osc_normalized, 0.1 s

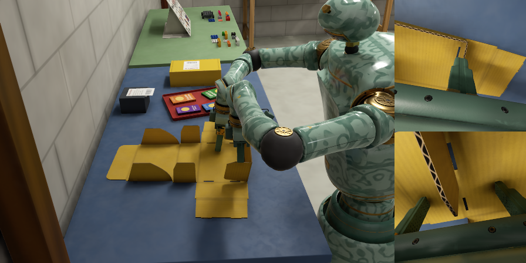R 525 -126 16, 16 -1 -99, 3 100 0, 109. L 459 115 92, 0 0 -100, 0 100 0, 0. Base. Camera 523 1128 768, 5 -87 -50, -100 -4 -5

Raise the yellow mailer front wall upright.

[-0.006, 0.000, -0.001, -0.003, -0.122, -0.012, -1.00, 0.051, 0.000, -0.008, 0.000, 0.000, 0.000, 0.99, 0.000, 0.000, 0.000]
